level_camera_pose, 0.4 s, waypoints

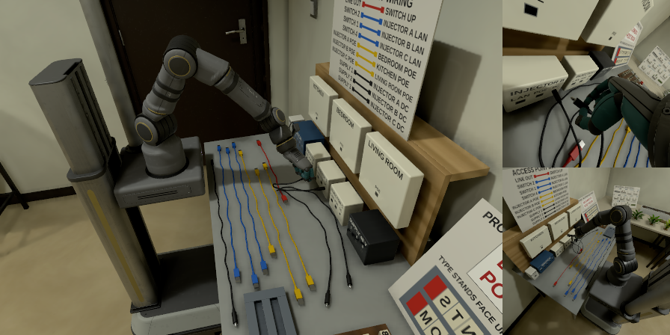R 128 618 792, 13 99 9, 55 0 -83, 1, tips 14 29 90, 15 48 92, 6 37 54. Base. Camera 1455, -4 58 82, 100 7 0
R532654448513599509555500417001t500500500i500500500m500500500 B500500500

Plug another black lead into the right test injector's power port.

R536657425515599505533500406000t501506498i501494498
